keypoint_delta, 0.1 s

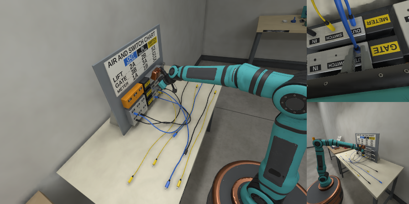R -63 607 850, -65 67 36, -49 -1 -87, 14. Camera 756, -9 65 75, 99 13 0

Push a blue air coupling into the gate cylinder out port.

R500503500506496515492497489
